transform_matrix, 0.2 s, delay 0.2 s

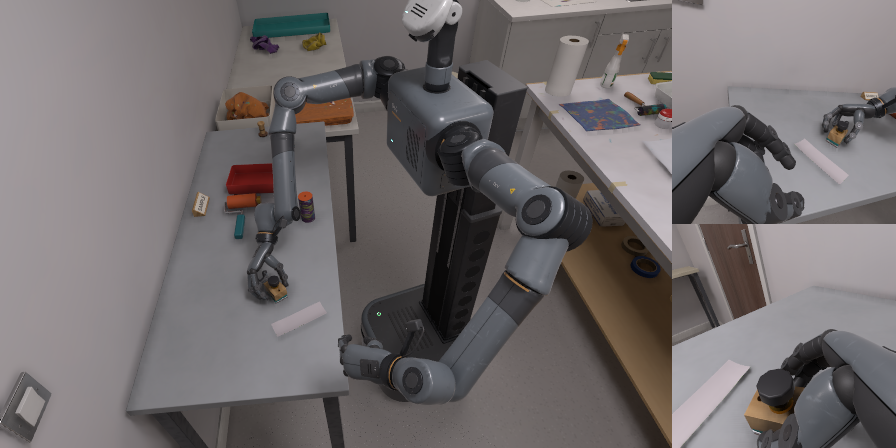R 570 102 908, -26 67 -70, 94 35 0, 52, tips 17 12 123, 27 81 125, 6 81 124, -13 40 66. L 429 424 1048, -19 -72 -67, -97 26 0, 12, tips 17 -26 123, 25 -67 125, 6 -44 75, -13 -40 67. Base. Camera 580 881 1873, -19 -70 -69, -95 32 -6
right matrix: -0.246 0.935 -0.255 0.570 0.657 0.355 0.665 0.102 0.713 -0.004 -0.702 0.908; gripper: 0.052; thumb: 0.017 0.012 0.123; index: 0.027 0.081 0.125; middle: 0.006 0.081 0.124; ring: -0.013 0.040 0.066
left matrix: -0.177 -0.966 -0.191 0.429 -0.646 0.260 -0.718 0.424 0.743 -0.004 -0.669 1.048; gripper: 0.012; thumb: 0.017 -0.026 0.123; index: 0.025 -0.067 0.125; middle: 0.006 -0.044 0.075; ring: -0.013 -0.040 0.067
base: 0.000 0.000 0.000

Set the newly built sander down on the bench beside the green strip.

right matrix: -0.246 0.935 -0.255 0.574 0.657 0.355 0.665 0.089 0.713 -0.004 -0.702 0.922; thumb: 0.017 0.011 0.123
left gripper: 0.013; index: 0.026 -0.067 0.125; middle: 0.006 -0.044 0.074; ring: -0.013 -0.041 0.066
